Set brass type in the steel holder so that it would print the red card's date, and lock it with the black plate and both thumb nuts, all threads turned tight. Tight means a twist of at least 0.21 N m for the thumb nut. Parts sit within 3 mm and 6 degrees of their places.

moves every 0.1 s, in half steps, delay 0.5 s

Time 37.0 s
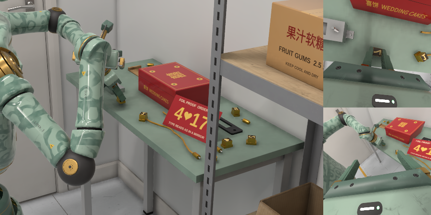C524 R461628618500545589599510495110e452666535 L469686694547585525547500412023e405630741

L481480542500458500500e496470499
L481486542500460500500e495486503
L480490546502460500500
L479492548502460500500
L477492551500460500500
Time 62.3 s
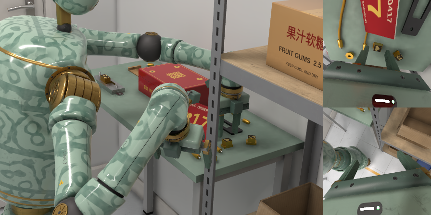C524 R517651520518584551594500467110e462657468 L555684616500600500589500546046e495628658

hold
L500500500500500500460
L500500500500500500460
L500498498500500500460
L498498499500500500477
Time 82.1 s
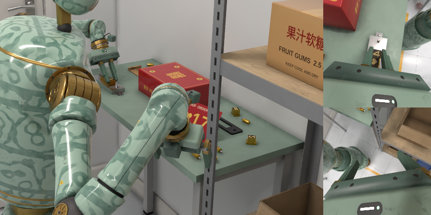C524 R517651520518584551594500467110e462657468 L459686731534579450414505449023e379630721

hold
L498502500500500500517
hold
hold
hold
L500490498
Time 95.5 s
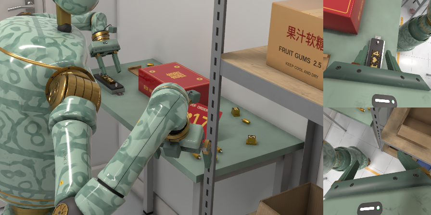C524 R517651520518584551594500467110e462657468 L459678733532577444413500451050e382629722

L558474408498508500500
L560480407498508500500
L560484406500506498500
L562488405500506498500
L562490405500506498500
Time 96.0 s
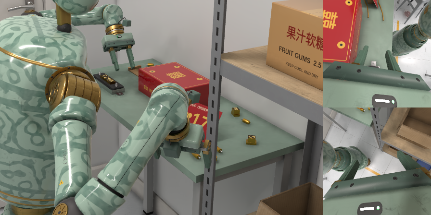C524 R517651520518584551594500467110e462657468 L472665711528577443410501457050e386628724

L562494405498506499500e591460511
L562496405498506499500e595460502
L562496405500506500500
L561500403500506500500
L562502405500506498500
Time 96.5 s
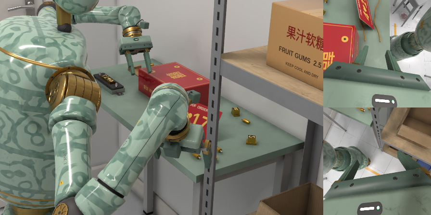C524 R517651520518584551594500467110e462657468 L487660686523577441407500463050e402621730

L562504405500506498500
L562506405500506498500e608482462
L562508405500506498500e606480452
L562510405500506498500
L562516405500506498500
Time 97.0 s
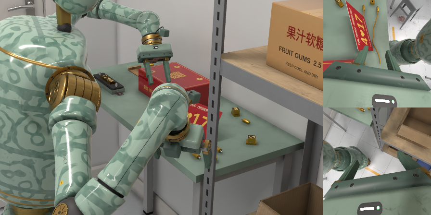C524 R517651520518584551594500467110e462657468 L503660660519577439405499470050e429612729

L562520407500506498500
L560524407500506498500
L560528407500506498500
L559534410500506498500
L557542412500506498500
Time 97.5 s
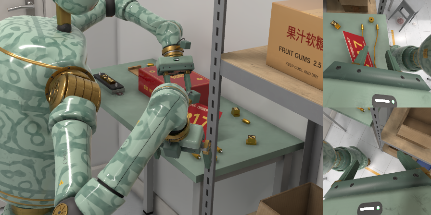C524 R517652520518584551594500467110e462657468 L519662632515577438403500476050e457607718

L554550417500506498500
L548556425500506498500
L536556444501506498500
L521546468
L510530489
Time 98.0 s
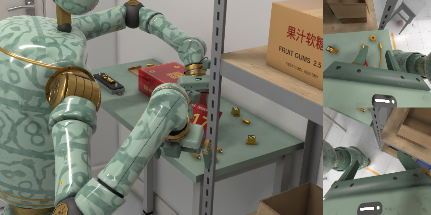C524 R517651520518584551594500467110e462657468 L533668610511577437402499482050e479612699

L504514499500500498500
hold
hold
hold
hold
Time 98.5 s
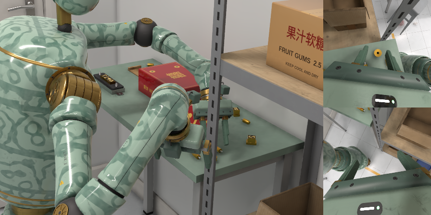C524 R517652520518584551594500467110e462657468 L543682593508577437401500488050e490622681

hold
hold
L500500502
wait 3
L493504496500498500500
L486512491e500496500
L484522492500498500500
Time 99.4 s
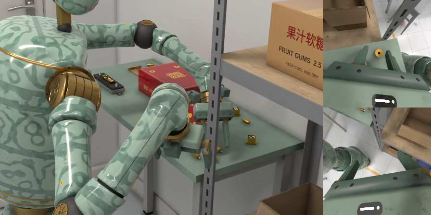C524 R517651520518584551594500467110e462657468 L543683593508577436401500488050e490624680

L488530493500498500500
L493532498
L498526499
L498514500
hold
hold
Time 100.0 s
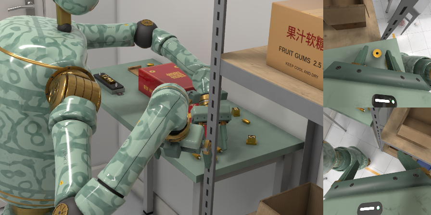C524 R517651520518584551594500467110e462657468 L541685592509577436401500486050e490624680

L498498500500500500460
L500500500500500500460
L500500500500500500460
L498498500500500500490
L498498500500500500490
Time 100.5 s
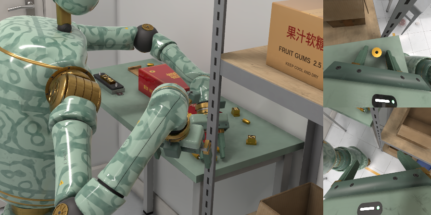C524 R517651520518584551594500467110e462657468 L541691592509577436401500486050e490627680

L500498500500500500490
hold
hold
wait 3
L500486500
L500470500500498500500
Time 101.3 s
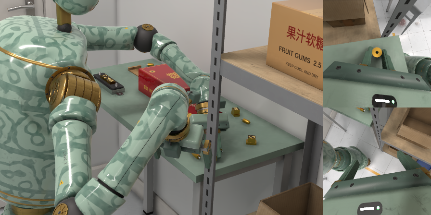C524 R517651520518584551594500467110e462657468 L541691592509577436401500486027e490627680

L500448500500494500500
L498432500500488500500
L494426508500484500500
L484432520500482500500
L468444549498480500500
L452458575498482500500
L441474590500484500500e438454583
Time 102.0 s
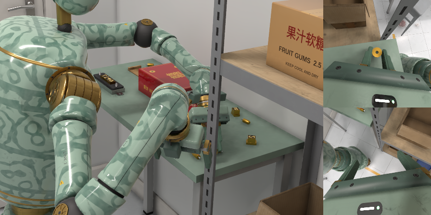C524 R517652520518584551594500467110e462657468 L541683592511577437402500483027e490623680

L437488597500486500500e429460581
L437496597500488502500e423474580
L435500598500490502500
L435502598500490502500
L435502598500488502500
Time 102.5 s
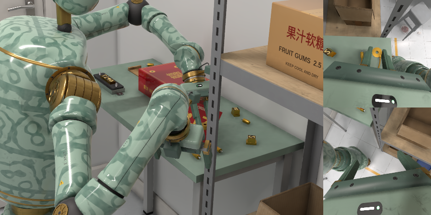C524 R517652520518584551594500467110e462657468 L533669604522576439406500466027e483608692

L435502598500488502500
L435502600502488501500
L435502600502488501500
L435502598500486502500
L435502598500486502500e359564530
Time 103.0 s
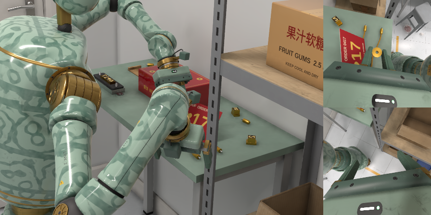C524 R517652520518584551594500467110e462657468 L519668627528576442410500457027e461602714

L435502598500486502500
L435502598500486502500
L435502598500488502500
L433502598500488502500
L433502600500488500500
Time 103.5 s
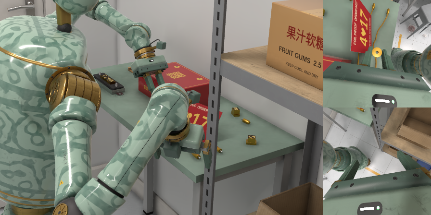C524 R517652520518584551594500467110e462657468 L501668655536576446417500445027e430608729

L433502600500488500500
L433502598500488502500
L435502598500488502500e434528458
L435502600500490502500e448522463
L433502600500488502500e455516466
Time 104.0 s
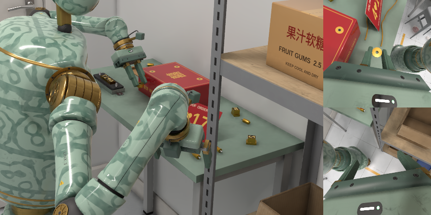C524 R517651520518584551594500467110e462658468 L485668681542576451424500435027e394626727

L435506598500486502500e464508472
L441512590502486501500e472506476
L449518578502484500500
L465528550500482500500
L483538523500480502500
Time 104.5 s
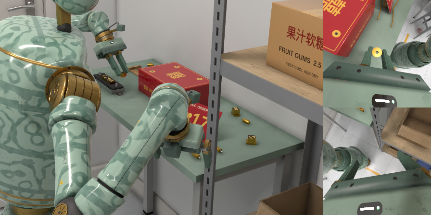C524 R517651520518584551594500467110e462657468 L471668705547576456431500427027e374636716

L496540507500484502500
L499534502500488502500
L498520500500492500500
hold
hold
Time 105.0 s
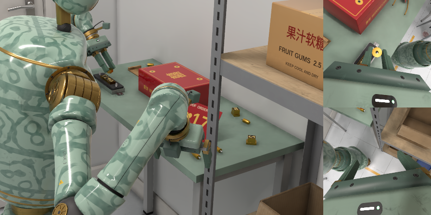C524 R517651520518584551594500467110e462657468 L458672725553576463442500418027e366638710

hold
L506500499
L516502496
L529504491e515506513
L535504490e520508516
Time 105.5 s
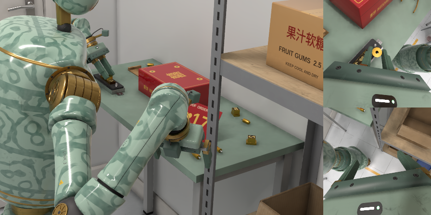C524 R517651520518584551594500467110e462657468 L457679726556576468451500413027e364640707

L525508492
L512510497
L504508499502500500500
L500506500
L498508500
L498508500
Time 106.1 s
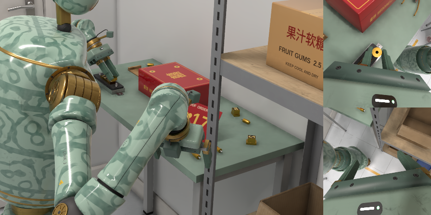C524 R517651520518584551594500467110e462657468 L463679725556576468451500413027e367641710

L500508500
L500508500
hold
L498502500
hold
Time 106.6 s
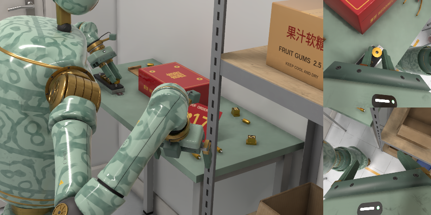C524 R517651520518584551594500467110e462657468 L464682724556577469451500413027e367641710

hold
L498502500500500500510
hold
hold
hold
L500496500500498502500
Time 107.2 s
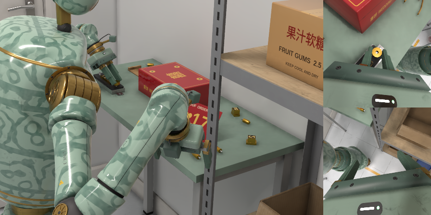C524 R517651520518584551594500467110e462657468 L464683724556577468451500413027e367642710

L500492500504496507500
L500492500508492515500
L498496499509486522500
L498500499511482528500
L498500500511480530500e522480522
L499498502511480530500
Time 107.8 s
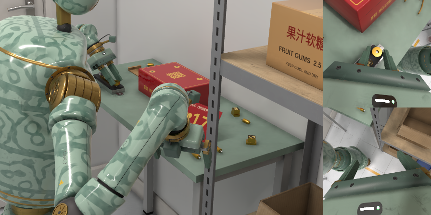C524 R517651520518584551594500467110e462657468 L464684724556577469451500413037e367641710

L499498502511482530500
L498500500509482531500
L498500500509480531500
L498500500508480533500
L498498500506480534500
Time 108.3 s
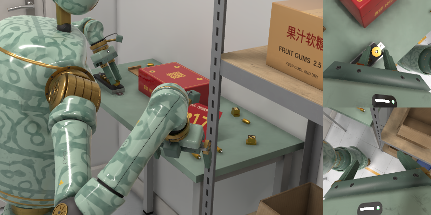C524 R517651520518584551594500467110e462657468 L464683724542589483463499407037e370636714

L498498500503482530500
L498500499502486524500
L498500500502468516500
L498500500502432508500
L498498500500406502500
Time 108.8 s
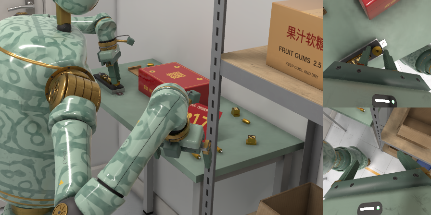C524 R517651520518584551594500467110e462657468 L464683725518598497481500402037e381629722

L500498500500396502500e500504498
L500500500502396501500
L500500500502394501500
L500500498502394501500
L500500498500394502500e500506498
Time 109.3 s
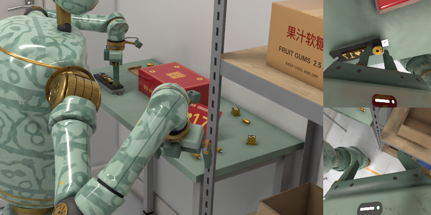C524 R517651520518584551594500467110e462657468 L463683725500600500513500401037e390625726

L500500500500396500500
L500498500502394501500
L498498499502396501500
L500500498502396501500
L500500500500418500500
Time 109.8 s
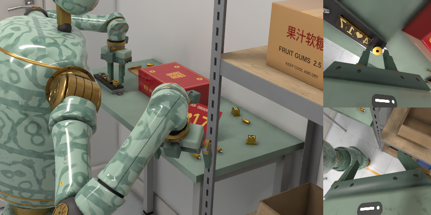C524 R517651520518584551594500467110e462657468 L463683725500600500589500454037e390625726

L500500500500458500500
hold
hold
L500504500
L500510500500500500463
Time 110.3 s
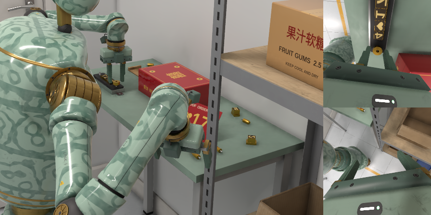C524 R517651520518584551594500467110e462658468 L463683725500600501589500546037e390626726

hold
L500504498
hold
L500504498500508500500
L500504498498546500500
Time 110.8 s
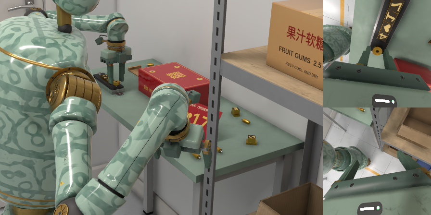C524 R517651520518584551594500467110e462658468 L463683725500600500579500561037e390626726

L500504498498588500500
L500504498498608499500
L500504498498614499500
L500504498498614499500
L500504498498614499500e500502498
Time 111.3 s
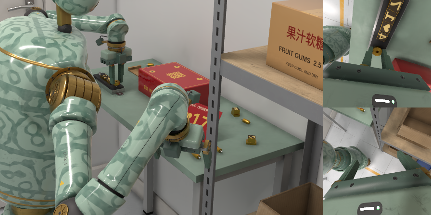C524 R517651520518584551594500467110e462658468 L463684725500600500582500557025e390626726

L500504498498614499500
L500504498498614499500
L500504498496614499500
L500504498496614499500
L500504498496614499500
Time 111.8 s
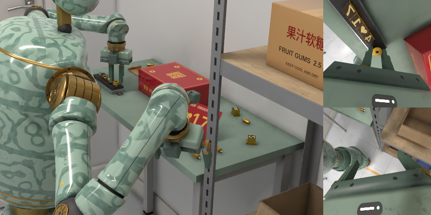C524 R517651520518584551594500467110e462658468 L463684725500600501593500464025e391625726

Re500500502 L500504500496616499500e498504499
L500504500496616499500
L500504500498614499500
L498504500498614499500
L498502500496612499500
